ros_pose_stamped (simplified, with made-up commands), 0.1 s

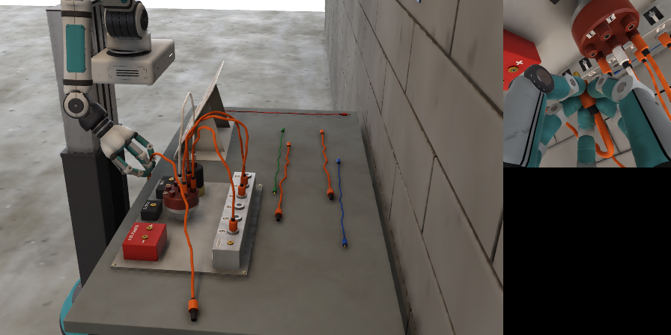R 212 -412 171, 69 -2 -72, 72 -3 69, 16, tips 0 -16 144, 12 -2 146, 9 13 143, -11 13 143, -13 -3 146. Base. Camera 631 -1770 832, -8 90 -42, 100 10 0
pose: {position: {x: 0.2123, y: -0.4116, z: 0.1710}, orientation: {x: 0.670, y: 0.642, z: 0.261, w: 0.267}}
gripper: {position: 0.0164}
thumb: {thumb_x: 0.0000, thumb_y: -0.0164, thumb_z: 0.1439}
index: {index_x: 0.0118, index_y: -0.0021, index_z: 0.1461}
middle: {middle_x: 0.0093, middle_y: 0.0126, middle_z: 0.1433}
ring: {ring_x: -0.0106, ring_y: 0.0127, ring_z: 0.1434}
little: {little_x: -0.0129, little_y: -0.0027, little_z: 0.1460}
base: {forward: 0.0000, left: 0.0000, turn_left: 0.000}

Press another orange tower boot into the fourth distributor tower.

pose: {position: {x: 0.2493, y: -0.4005, z: 0.1522}, orientation: {x: 0.647, y: 0.654, z: 0.275, w: 0.280}}
gripper: {position: 0.0013}
thumb: {thumb_x: 0.0000, thumb_y: -0.0141, thumb_z: 0.1432}
index: {index_x: -0.0092, index_y: 0.0074, index_z: 0.1292}
middle: {middle_x: -0.0095, middle_y: 0.0002, middle_z: 0.1293}
ring: {ring_x: 0.0065, ring_y: -0.0010, ring_z: 0.1299}
little: {little_x: 0.0101, little_y: 0.0091, little_z: 0.1271}
